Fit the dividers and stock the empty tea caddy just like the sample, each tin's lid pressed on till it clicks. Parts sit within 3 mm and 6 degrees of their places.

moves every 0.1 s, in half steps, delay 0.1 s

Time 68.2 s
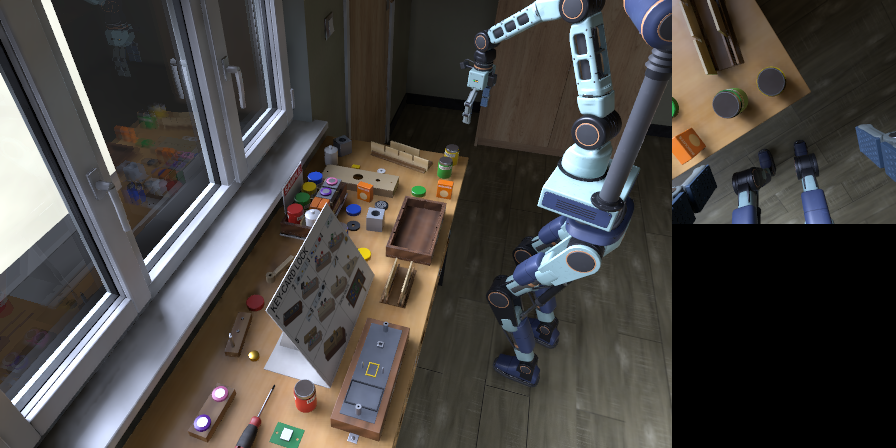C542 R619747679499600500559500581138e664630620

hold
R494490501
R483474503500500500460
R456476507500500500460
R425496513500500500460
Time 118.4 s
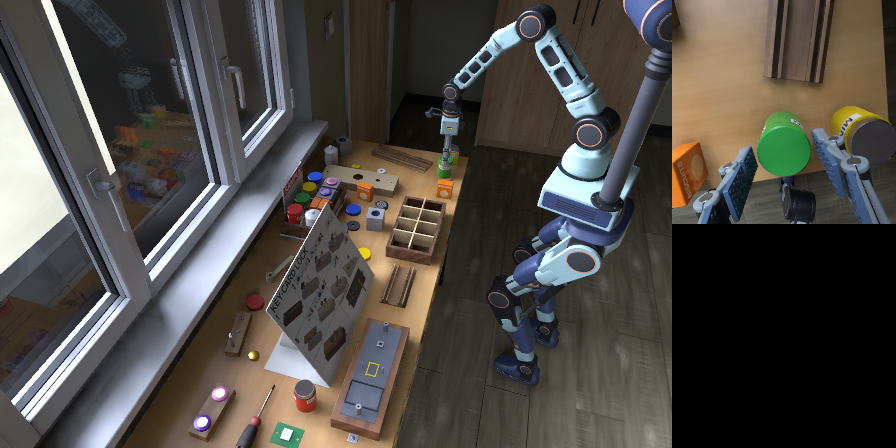C542 R595784667501600501523499597063e640647633

R500494500
hold
R500500500498500500472
hold
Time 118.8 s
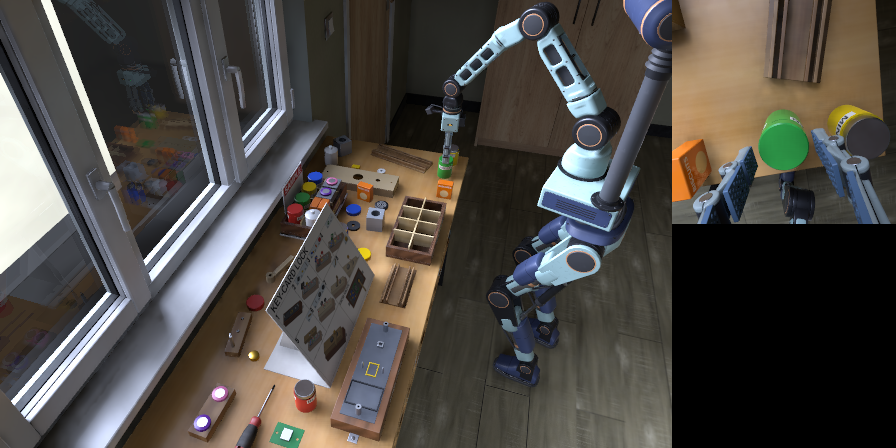C542 R595781667500600501523499597063e642646633

hold
hold
hold
hold
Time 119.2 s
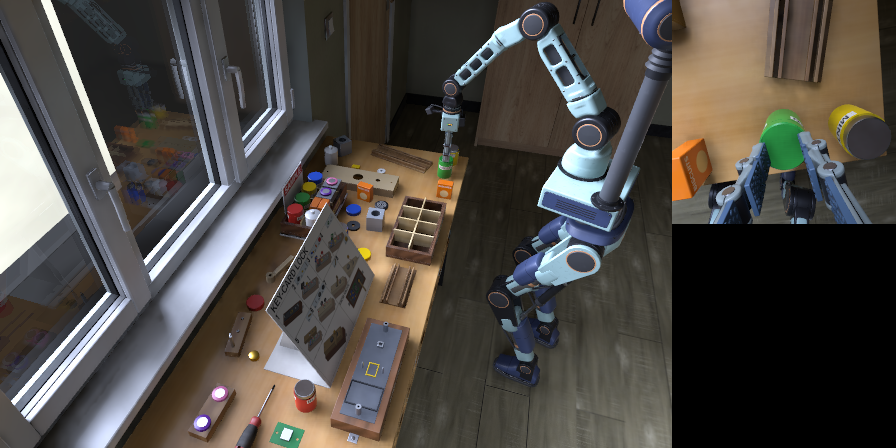C542 R595781667501600500523500597035e642646633

R500502500
R500508500
R500516500
R500520500
R500526500
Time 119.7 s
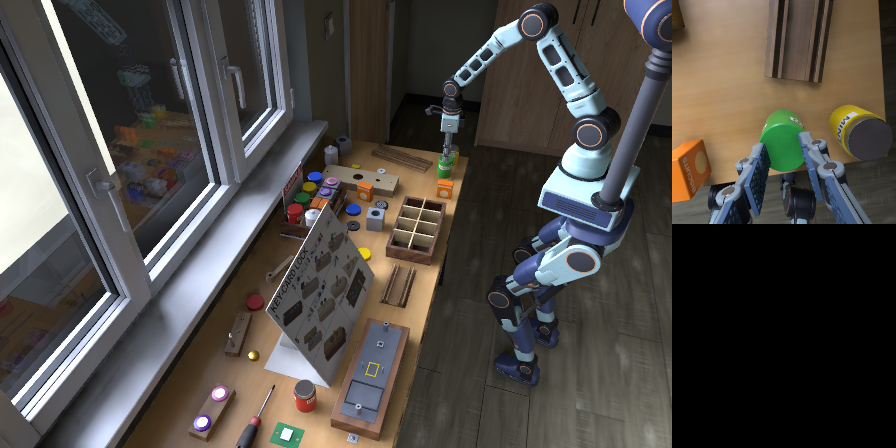C542 R595782667500600500523500597035e641647633

R500530500500500500500
R500534500
R500534500500500500497
R500532500500500498508
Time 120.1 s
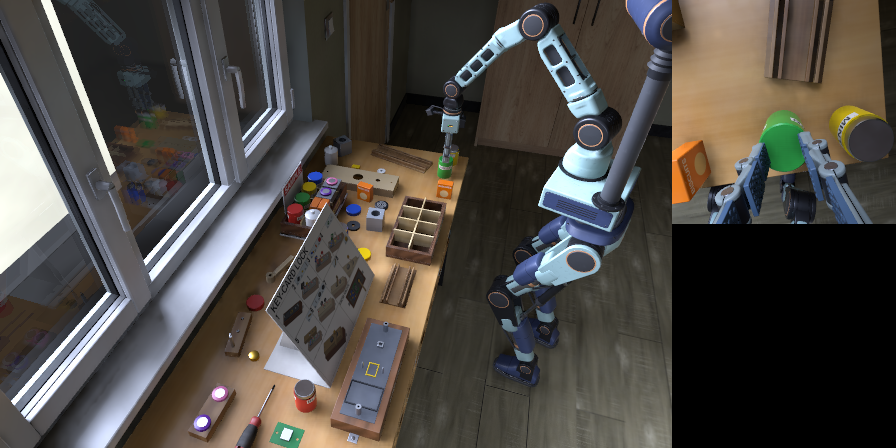C542 R595783667500600501523500597035e641647634

R500516500500500498490
R500498500500500498490
R500494500500500500490
R500492500500500500540
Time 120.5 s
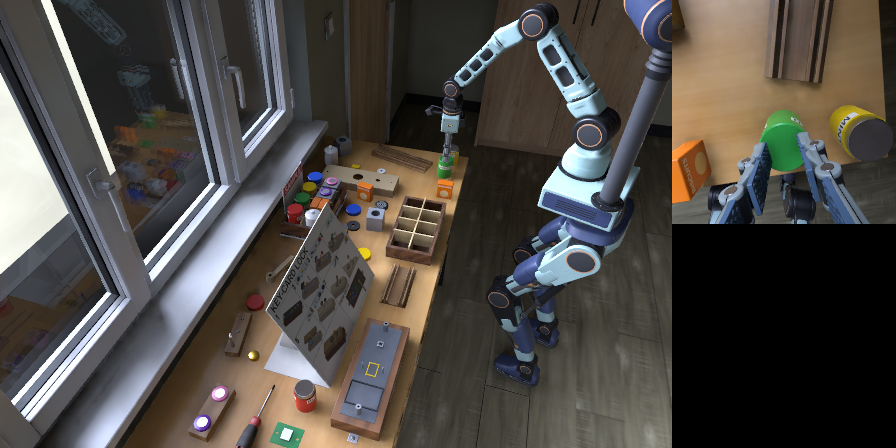C542 R595782667500600500523500597025e641647633

R500494500500500500540
R498498502500500500540
R500500500500500500540
R500500500500500500529
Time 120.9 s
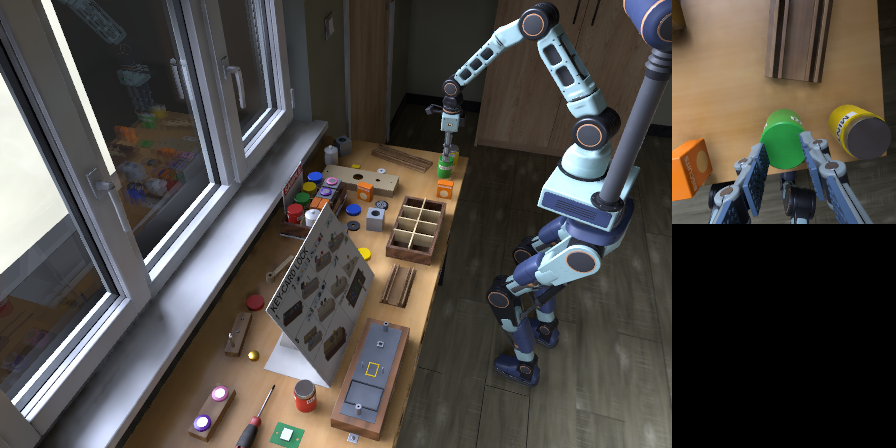C542 R594781667500600500523500597043e642646633

hold
hold
hold
R500502500
R500512500
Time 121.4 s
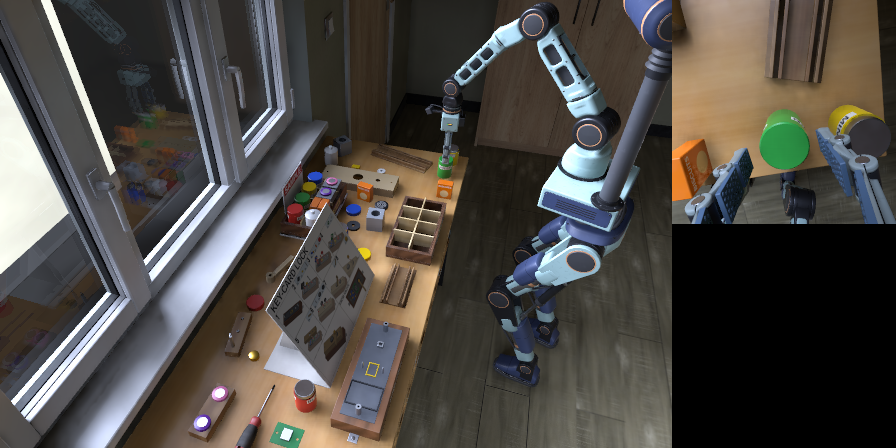C542 R594781667500600500523500597072e642646633

R500520500
R500518500
R500510500
R500504500
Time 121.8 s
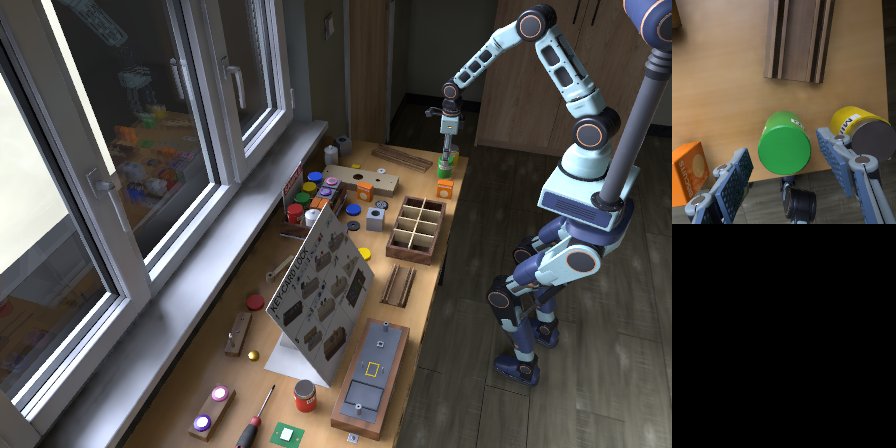C542 R594784667500600500523500597072e640648634

hold
R500500500500500500460
R500500500500500500460
R500500500500500500460
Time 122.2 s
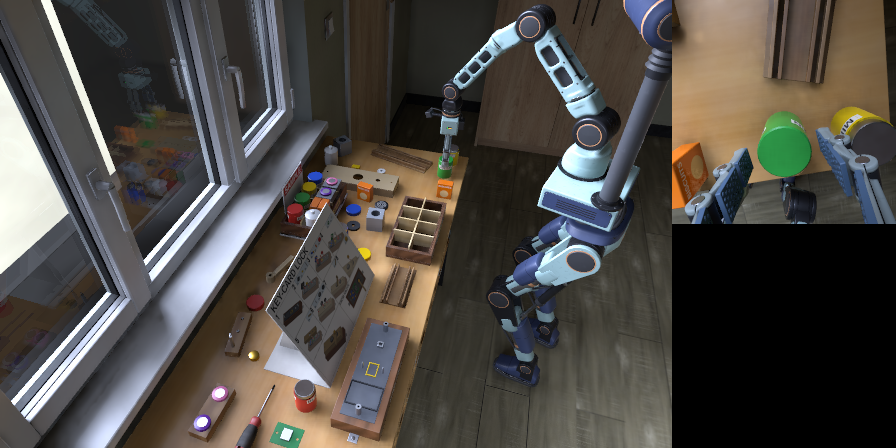C542 R594785667500600500523500597071e640648634

R500500500500500500460
R500500500500500500490
R500500500500500500490
R500500500502500500490
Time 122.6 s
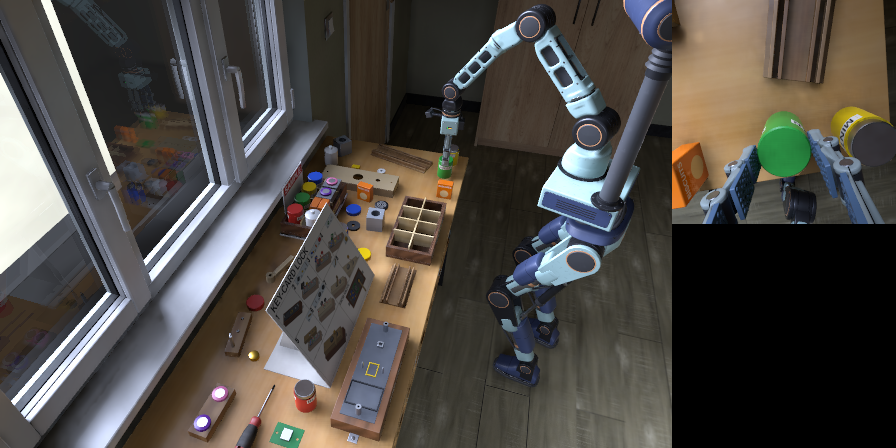C542 R594785667500600500523500597054e640648634

R500494500
R500486500500500500500
R500476500
R500470500
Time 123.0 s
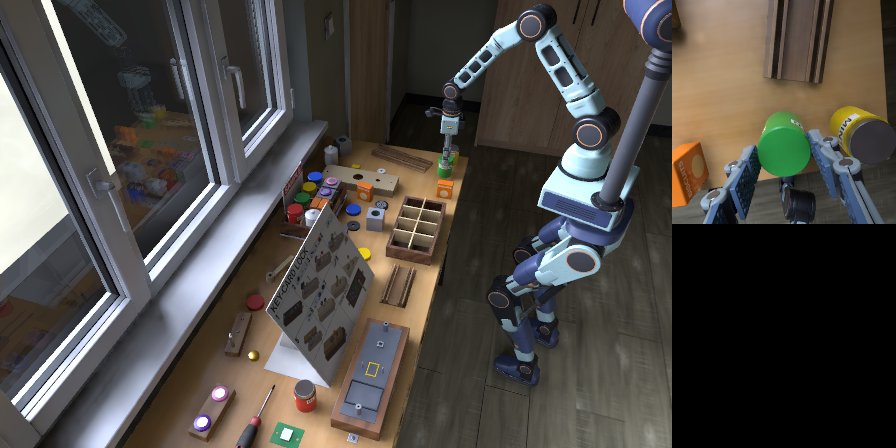C542 R595783667500600501523499597053e641647633

R500480500
R500494500
R500500500
hold
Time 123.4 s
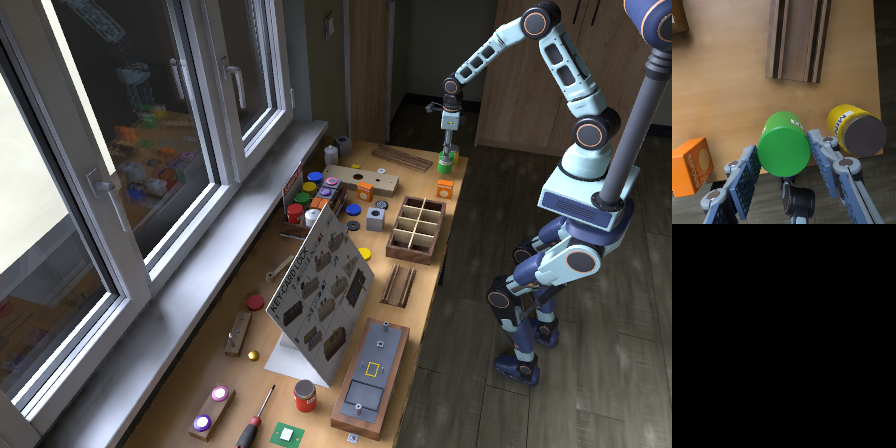C542 R594779667500600500523500597053e642645632

R500496498
R499478496500494500500
R494458489500488500500
R483444469500482500500
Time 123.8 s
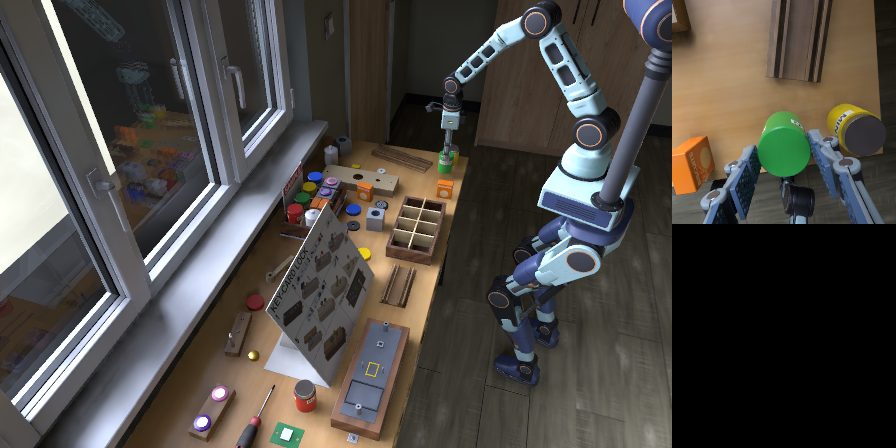C542 R594778667500600500521500598053e643644631

R472440445500474500500
R463446427500466500500
R458462420500464500500
R456474418498462498500
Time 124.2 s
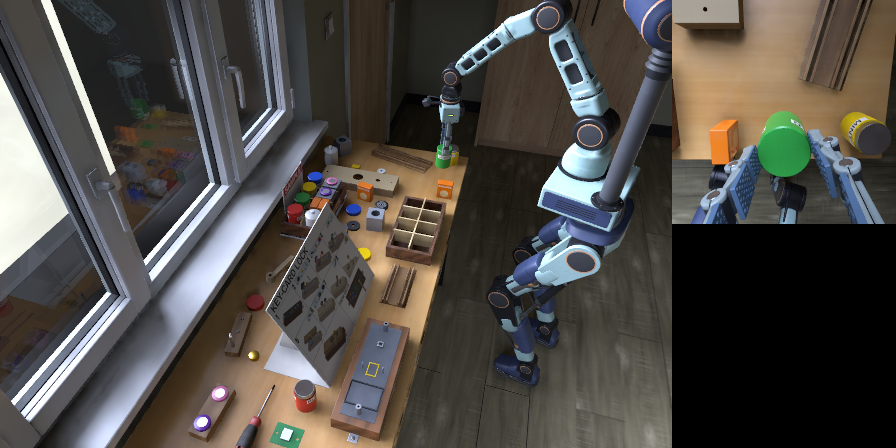C542 R589765656500600501502499600053e647638624

R460482421498464500500
R461486425500464500500
R461488425500462500500
R461492427498462500500
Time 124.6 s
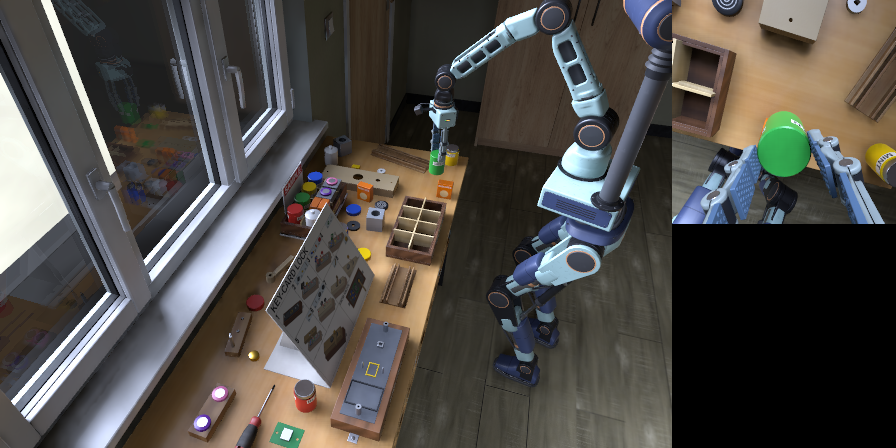C542 R580761638500600501474499597053e645637618

R463496429498464500500
R463496429500464502500
R463494427500462502500
R463496427498462500500
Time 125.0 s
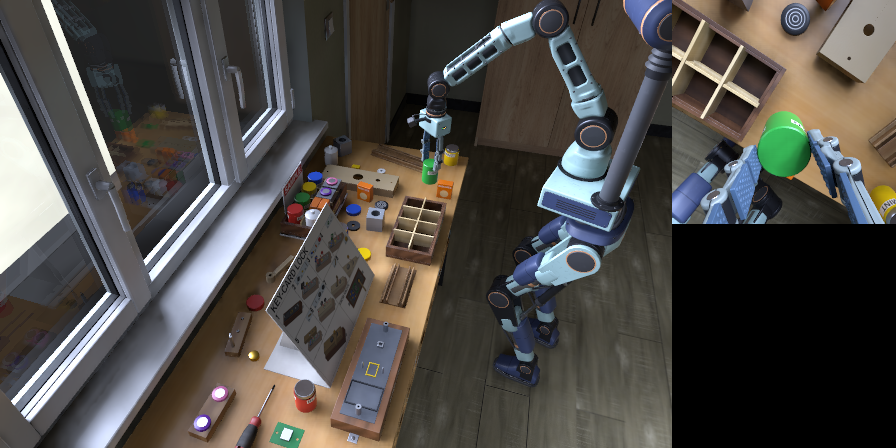C542 R571759622500600501448499585053e642638614

R463498429500464500500
R461500425500464500500
R460500421500464502500
R456504416498464502500
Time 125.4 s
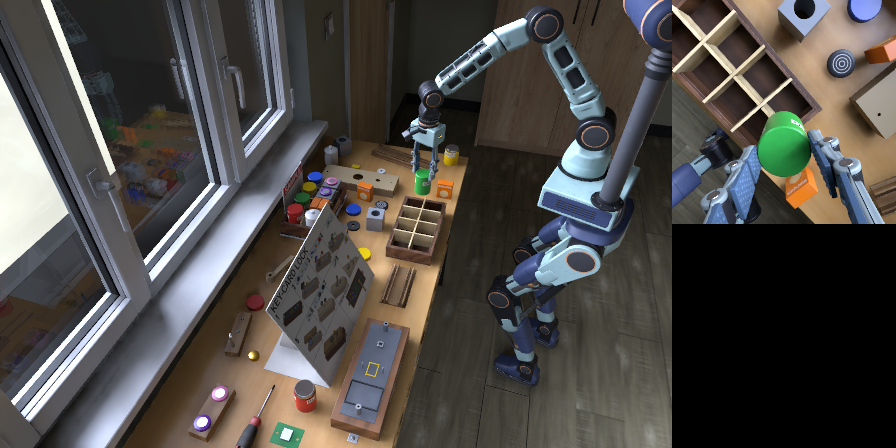C542 R563759606500600501426500567053e636641611

R455506414500464500500
R453510410500464500500
R455516412500468502500
R466522432500476502500
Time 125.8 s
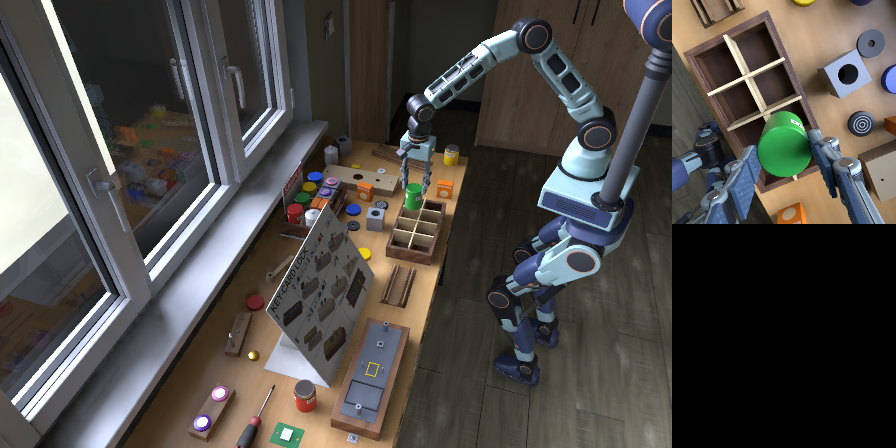C542 R553760587501600501410500544053e627647605

R477526456500484502500
R487518480
R497506495
R500498500498500500500
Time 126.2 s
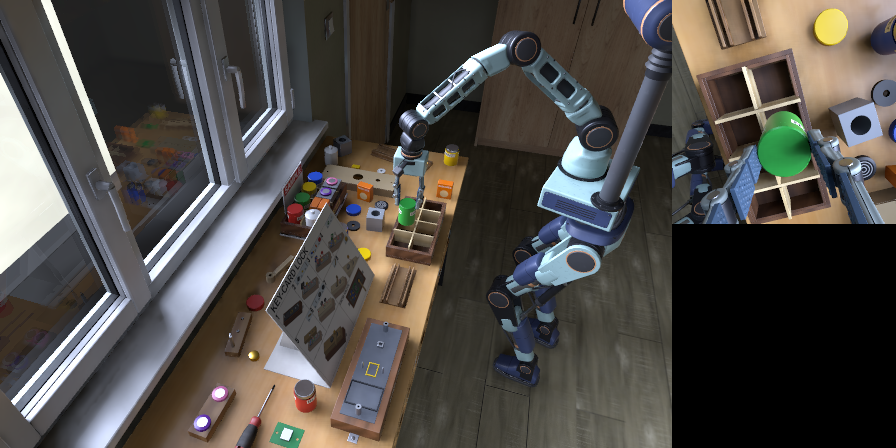C542 R548765576500600501405499532053e620653601

hold
hold
R502508500
R502520500
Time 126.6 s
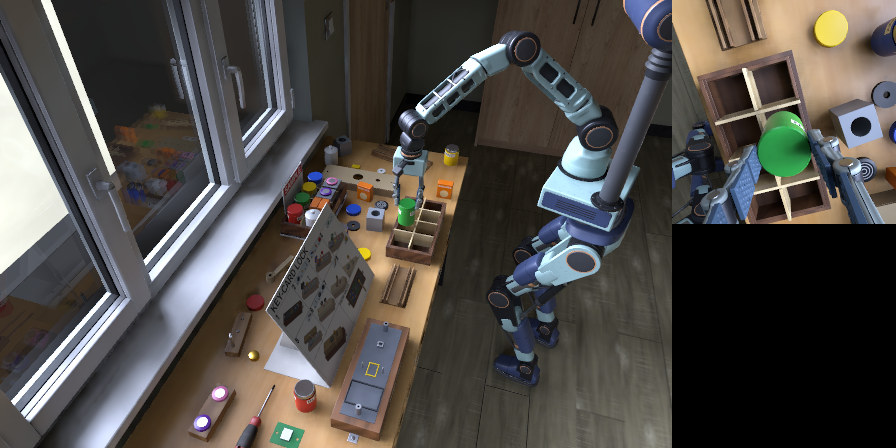C542 R548765576500600500405500532053e620653602

R502536502
R502546502
R500546500
R502544500
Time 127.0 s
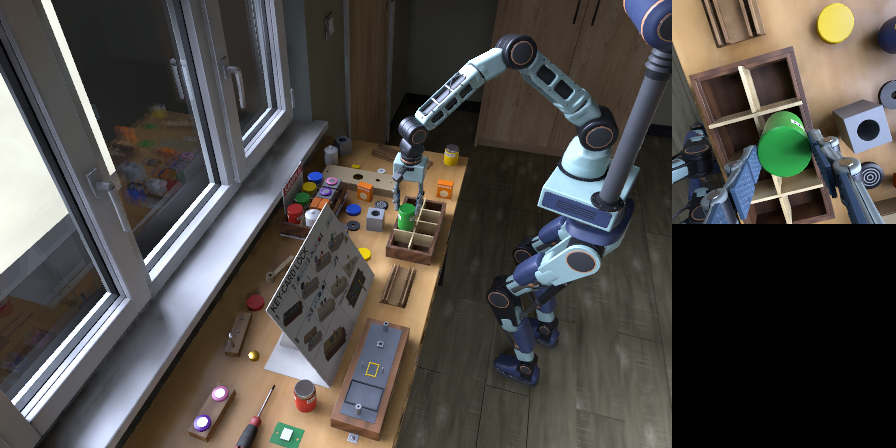C542 R548772576500600500405500532053e618656602

R502536500
R500528500
R500518502502500500500
R500512502
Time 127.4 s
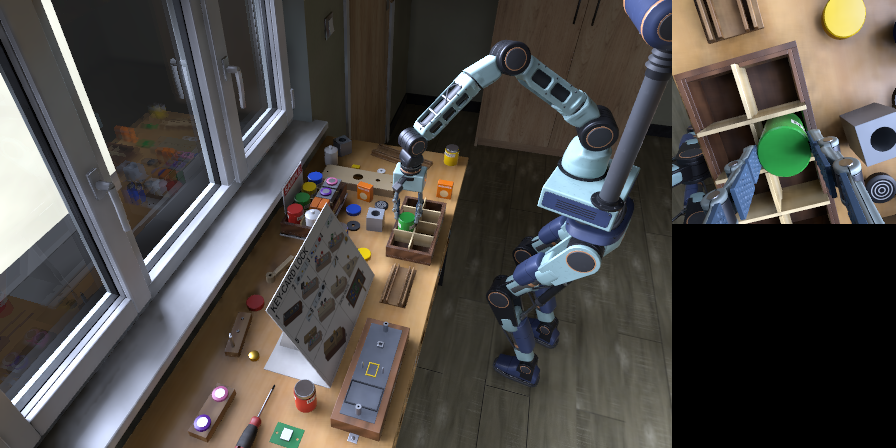C542 R548780576500600501405500532053e615660601

R500506500
hold
hold
R498502498
R499502496
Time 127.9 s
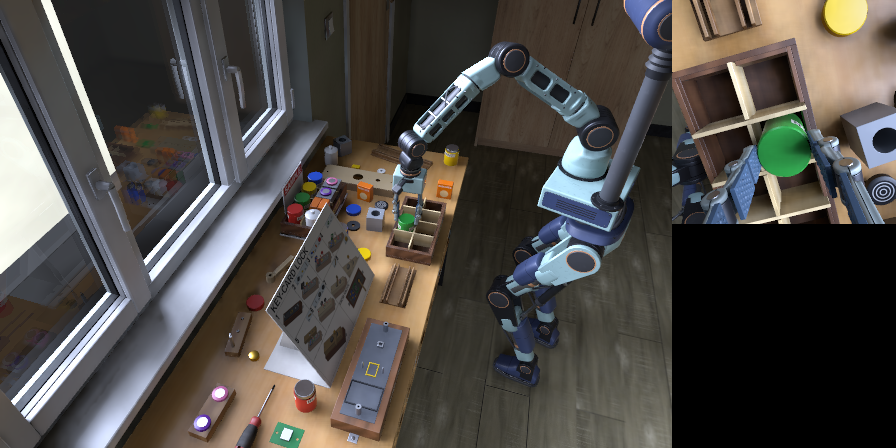C542 R548782577500600501405500532053e614660601

hold
R500502498500500500510
R500502498498500500509
hold
